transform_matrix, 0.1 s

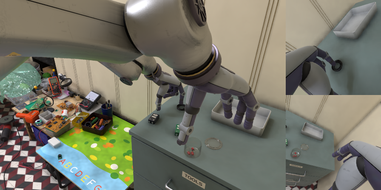R 559 -160 271, 0 0 -100, 100 8 0, 106, tips 16 -12 136, 28 115 137, 6 116 138, -18 116 134. L 727 239 34, 1 1 -100, -100 -5 -1, 50, tips 17 -2 137, 27 -100 139, 5 -36 98, -11 -31 88. Camera 295 -425 559, 37 77 -52, 90 -44 -2
right matrix: -0.075 0.997 0.000 0.559 0.997 0.075 0.000 -0.160 0.000 0.000 -1.000 0.271; gripper: 0.106; thumb: 0.016 -0.012 0.136; index: 0.028 0.115 0.137; middle: 0.006 0.116 0.138; ring: -0.018 0.116 0.134
left matrix: 0.048 -0.999 0.011 0.727 -0.999 -0.048 0.006 0.239 -0.005 -0.011 -1.000 0.034; gripper: 0.050; thumb: 0.017 -0.002 0.137; index: 0.027 -0.100 0.139; middle: 0.005 -0.036 0.098; ring: -0.011 -0.031 0.088

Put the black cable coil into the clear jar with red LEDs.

right matrix: -0.076 0.997 0.000 0.559 0.997 0.076 0.000 -0.160 0.000 0.000 -1.000 0.271
left matrix: 0.065 -0.998 0.011 0.737 -0.998 -0.065 0.006 0.240 -0.005 -0.011 -1.000 0.031; gripper: 0.039; thumb: 0.017 -0.010 0.133; index: 0.026 -0.090 0.129
